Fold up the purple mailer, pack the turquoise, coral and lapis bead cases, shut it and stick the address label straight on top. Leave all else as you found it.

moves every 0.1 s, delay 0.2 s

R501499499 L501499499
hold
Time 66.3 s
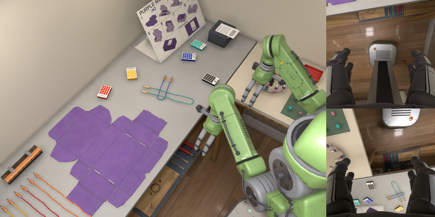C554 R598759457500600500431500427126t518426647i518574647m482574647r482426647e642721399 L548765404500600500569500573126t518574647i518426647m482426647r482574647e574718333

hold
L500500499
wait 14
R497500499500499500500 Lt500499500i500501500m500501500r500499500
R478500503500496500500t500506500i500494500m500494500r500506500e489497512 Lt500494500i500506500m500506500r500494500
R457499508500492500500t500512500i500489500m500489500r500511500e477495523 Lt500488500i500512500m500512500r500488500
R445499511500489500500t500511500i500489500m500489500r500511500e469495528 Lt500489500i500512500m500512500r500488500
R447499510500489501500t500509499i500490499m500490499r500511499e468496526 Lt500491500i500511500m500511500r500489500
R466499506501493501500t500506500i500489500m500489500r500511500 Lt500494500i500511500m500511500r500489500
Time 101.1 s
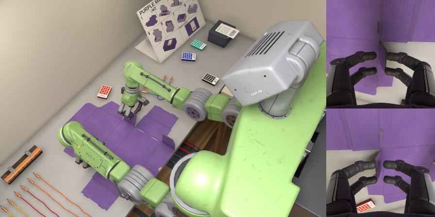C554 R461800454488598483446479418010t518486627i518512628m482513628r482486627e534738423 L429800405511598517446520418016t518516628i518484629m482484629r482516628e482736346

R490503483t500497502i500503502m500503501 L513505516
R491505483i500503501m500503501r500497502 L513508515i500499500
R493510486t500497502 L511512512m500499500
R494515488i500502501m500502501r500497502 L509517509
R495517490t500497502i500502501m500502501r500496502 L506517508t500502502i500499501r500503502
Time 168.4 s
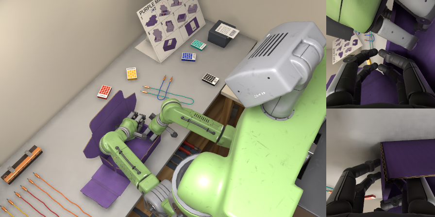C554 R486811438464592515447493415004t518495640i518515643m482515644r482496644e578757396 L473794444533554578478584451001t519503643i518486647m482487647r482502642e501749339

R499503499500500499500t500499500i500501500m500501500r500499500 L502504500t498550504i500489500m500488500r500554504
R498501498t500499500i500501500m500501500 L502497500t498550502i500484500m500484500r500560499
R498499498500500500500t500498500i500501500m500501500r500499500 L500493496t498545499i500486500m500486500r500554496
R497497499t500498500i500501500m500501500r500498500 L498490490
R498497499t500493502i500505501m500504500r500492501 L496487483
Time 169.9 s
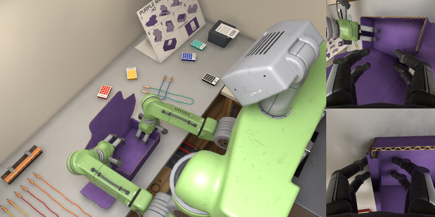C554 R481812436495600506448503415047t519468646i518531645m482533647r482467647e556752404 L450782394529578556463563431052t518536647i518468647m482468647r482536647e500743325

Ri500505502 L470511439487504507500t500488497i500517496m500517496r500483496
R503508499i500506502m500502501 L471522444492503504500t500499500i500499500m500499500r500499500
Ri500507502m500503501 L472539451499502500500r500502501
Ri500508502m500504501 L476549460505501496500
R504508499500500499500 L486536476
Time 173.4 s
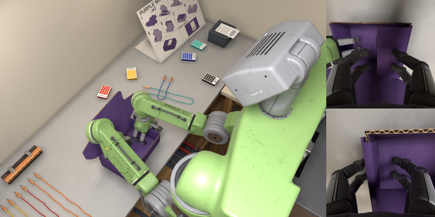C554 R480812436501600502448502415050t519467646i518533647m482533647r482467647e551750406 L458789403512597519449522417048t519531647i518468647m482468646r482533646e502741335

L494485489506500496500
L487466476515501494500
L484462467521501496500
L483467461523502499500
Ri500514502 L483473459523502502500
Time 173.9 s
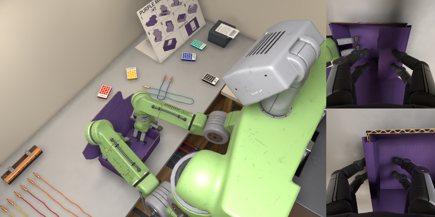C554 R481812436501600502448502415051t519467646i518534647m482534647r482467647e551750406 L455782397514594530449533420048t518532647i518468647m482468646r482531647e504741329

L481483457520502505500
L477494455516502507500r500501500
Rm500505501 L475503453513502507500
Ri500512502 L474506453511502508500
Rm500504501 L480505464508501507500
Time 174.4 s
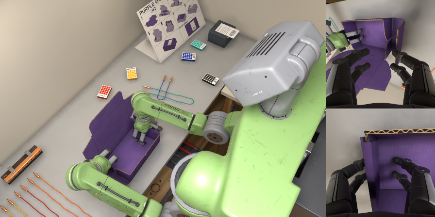C554 R480812435501600502448502415052t519467646i518535647m482535647r482467647e551750406 L445774375508581559443552437048t518532647i518468647m482468646r482532647e510744317

Ri500511502 L490503481504500504500
Rm500503501
Ri500510502
hold
hold
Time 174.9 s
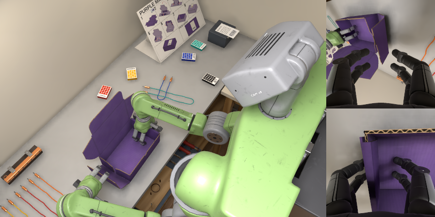C554 R480812435501600502448502415052t519467646i518535647m482534647r482467647e551750406 L440776366504576565439553441048t518532647i518468647m482468646r482532647e511746315

Ri500509502
Rm500502500 L500500501
Ri500509502
Ri500508502
L500500500
hold
Ri500508502m500502501 L500502500
L498513497
Ri500507502 L497525494
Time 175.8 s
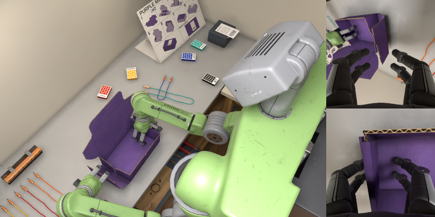C554 R480812435501600502448502415051t519467646i518534647m482534647r482467647e551750406 L439776366504576565439553441048t518532647i518468647m482468646r482532647e511746315

Rm500501501 L496532492
L497533493
Ri500507502 L501528500
Ri500507502 L506521508
L512509518
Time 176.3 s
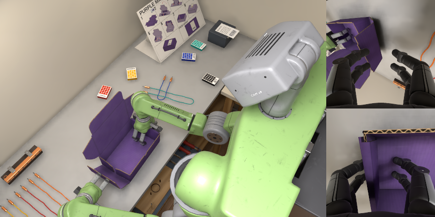C554 R480812435501600502448502415051t519467646i518534647m482533647r482467647e551750406 L438789363504576565439553441048t518532647i518468647m482468646r482532647e511750315

Ri500507502 L516500525
L518495529
L518496530
L519499529499499500500
Ri500506502m500501500 L519502529498499501500
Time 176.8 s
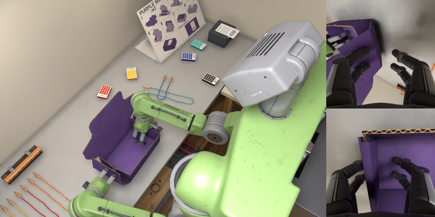C554 R480812435501600502448502415051t519467646i518534647m482533647r482467647e551750406 L444792374504576564439553441048t518532647i518468647m482468646r482532647e517751315

L519507528496498503500
L517512526494497504500
L515517521489494507500
L513520516485493509500
L508514509488495508500
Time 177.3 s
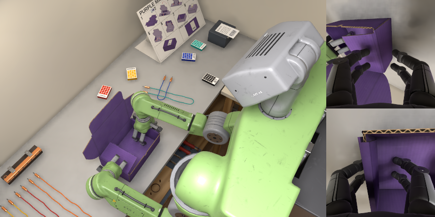C554 R480812435501600502448502415050t519467646i518534647m482533647r482467647e551750406 L453795388498581559439546435047t518532647i518469646m482468646r482532647e522752314

hold
hold
hold
L503504500496498503500t500497500i500501500m500503500r500497500
Ri500505501 L505508501491495506500t500495500i500501500m500505500r500495500
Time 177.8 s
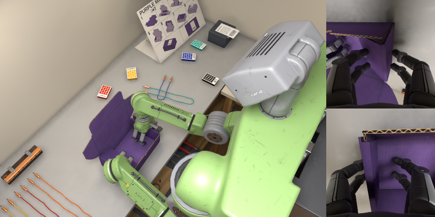C554 R480812435501600502448502415051t519467646i518534647m482533647r482467647e551750406 L456799391488587547440532426050t518532647i518466647m482468646r482532647e523752314

L505510501488494507500i500501500
L502509501488495507500t500495500m500505500r500495500
Ri500505502 L500508501489495507500t500498500m500505500r500495500
Ri500504502 L499508500490495507500t500501500m500505500r500495500
L499507499492496505500m500505500r500495500
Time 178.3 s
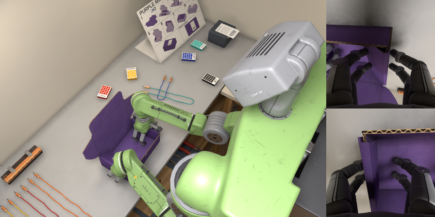C554 R480812435501600502448502415051t519467646i518534646m482533646r482467647e551750406 L457803391476592531444513418044t518526647i518466647m482474646r482527646e522752314

L500507498494497504500m500505500r500501500
L499506498t500494499i500508499m500507498r500493498
L499505498t500489497i500513497m500512496r500488496
Rm500500501 L498503497499500500500t500493499i500508499m500506498r500492498
L498501497t500496499i500506499m500507498r500493498
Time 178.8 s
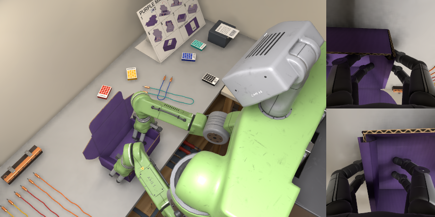C554 R480812435501600502448502415051t519467646i518534646m482533646r482467647e551750406 L456806390468593520448500414039t518524646i518470646m482479646r482521646e521753315

Ri500504503 L499499497t500498499i500504499m500507498r500494498
L499498498t500495499i500507498m500511497r500491498
L499498498t500494499i500508498m500512497r500491498
Ri500503502 Lt500495499i500509498m500513496r500490497
L499499498501500500500t500495499i500510498m500515495r500489496
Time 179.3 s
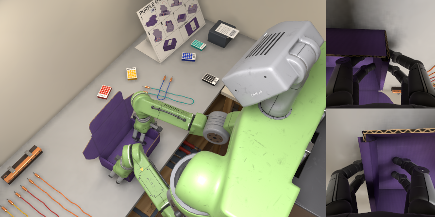C554 R480812435501600502448502415050t519467646i518534647m482533647r482467647e551750406 L455807389468593519448500414023t518516644i518477645m482482645r482515644e521753315

L499499498502501499500t500495498i500511497m500516494r500488495
L498500498506503496500t500494498i500512496m500518493r500487495
L498501497511505493500i500514495m500519492r500486494
L498502496513506492500t500493498i500515495m500520492r500485494
L498503497514507492500t500493497i500516494m500522491r500485494
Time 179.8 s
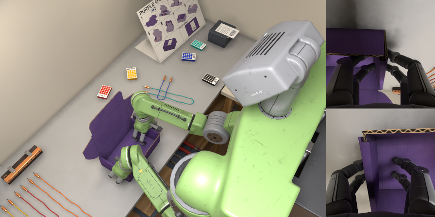C554 R480812435501600501448501415050t519467646i518534647m482533647r482467647e551750406 L455807388473593525446507416020t518514644i518478645m482482646r482513644e522753314

L499504497513506492500i500517494m500523490r500485494
L499504498511505493500t500494497i500516493m500523489
L501503500501501499500t500494498i500515494m500523489r500485494
L502502502491496505500t500494498m500522489r500485494
L503502503486494508500t500494498m500521489r500485493
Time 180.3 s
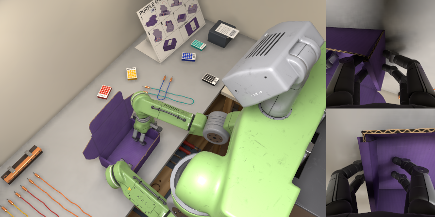C554 R480812435501600502448502415050t519467646i518533647m482532647r482467647e551750406 L454807387487588546441530425006t518509642i518487642m482488644r482508642e524753312

L503503503487494508500t500493497i500510496m500522489r500483493
Rm500502500 L502503502490496506500t500492496i500511495m500522488r500482491
Ri500504501 L502504502494497504500t500491495i500511495m500523487r500481490
L502506501t501490495i500512495m500524487r500479489
L501508501t501489495i500512495m500524487r500478489
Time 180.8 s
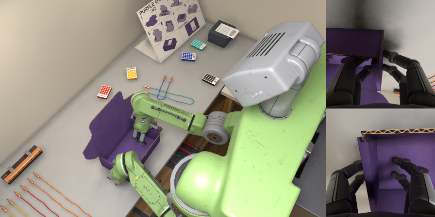C554 R480812435501600502448502415050t519467646i518533647m482533647r482467647e551750406 L455808388473592527445508417005t518509642i518489642m482490644r482509643e522753314

L501510501499500499500t500488494i500512495m500525486r500477488
L502511500
Li500515493r500478488
Ri500503502
L502511500
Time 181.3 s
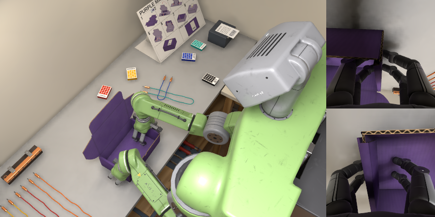C554 R480812435501600502447502415050t519467646i518533646m482533646r482467647e551750406 L455808388471592525446506416004t518509642i518489641m482490643r482509642e522753314

hold
R503508499501500499500t500502500i500499501m500498500r500503500 Lt501491496i500512495m500522489r500481491
R503502501502500504500i500497500m500497500r500504500 Lt501494498i500507497m500517492r500485494
R502492504504499509500t500506499i500491498m500491498r500509498 Lt500497499i500504499m500513494r500489496
R502477505503499509500t500509498i500485497m500486497r500514497 L502511500t500498500i500501500m500511496r500491497
R501464504500499506500t500509498i500486497m500487497r500513497 Lt500499500i500500501m500509497r500493498
R501459503497499503500t500497502i500505502m500505502r500494502 Lt500499500i500499501m500508497r500494498
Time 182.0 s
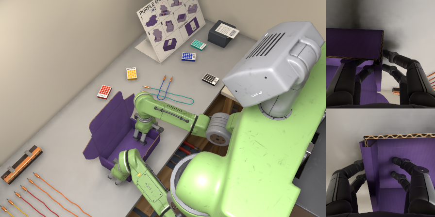C554 R480810436493600505448500415041t519471646i518528645m482527646r482474646e557751404 L455808388471592525446506416005t518510642i518489641m482489643r482509642e522753314

R500459501496499502500t500494502 Lt500499500i500498501m500507498r500495499
R497462498494500503500 Lt500501500m500506498
R494467493491501505500 Li500498501m500505499r500495499
R484478484483502509500i500501500
R475489474475502513500 Li500498501m500504499
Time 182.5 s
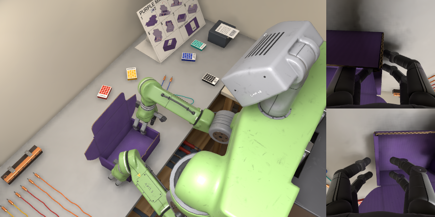C554 R480790436486599498448491415043t519471647i518529647m482529647r482471647e556745406 L455810388472593525446506416009t518512643i518487643m482489643r482511643e522753314

R470494470472502516500e496504508 Lr500495498e500499500
R469495468471503517500
R470496467471503517500 Li500499500
R470496467471503516500 Lr500496499
R468497466474503515500 Lt500500501m500505498
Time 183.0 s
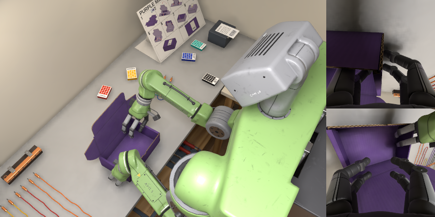C554 R465784421463583458453444432043t519470647i518530647m482530647r482470647e554746409 L455810388472593525446506416011t518512643i518485644m482489644r482511643e522753314

R466499463479503513500
R463503458487502508500
R463506456 L501501500
R476504469
R491502487
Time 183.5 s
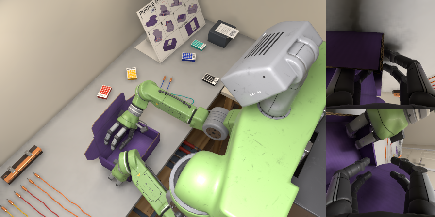C554 R447783401447555435465416458043t519470647i518530647m482530647r482470647e549748409 L455810388472593525446506416012t518513644i518484644m482489644r482511643e522753314

hold
hold
hold
hold
R501500499
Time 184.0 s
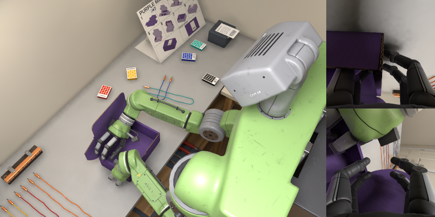C554 R443784396447555435465416458043t519470647i518530647m482530647r482470647e548748408 L455810388472593525446506416012t518512644i518484644m482489644r482511644e522753314

R502500500
hold
hold
hold
R516493515t500498500i500502500m500502500r500498500 Lt500494497i500509497m500513495r500487495
R532488529502498500500 Lt500486492i500520490m500523487r500477487
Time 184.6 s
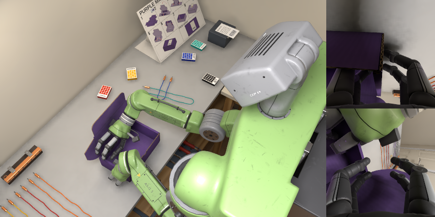C554 R443784396447555435465416458043t519470647i518530647m482530647r482470647e548748408 L455810388472593525446506416012t518512644i518484644m482489644r482511644e522753314

R538489535509495497500t500498500 Lt500486492i500520490m500525486r500476486
R534493533516491492500 Lt500488494i500515492m500525486
R529496529522489489500 Lr500477487
R526499526526487488500 L501500500
R525501526527483487500 L504500500500496500500
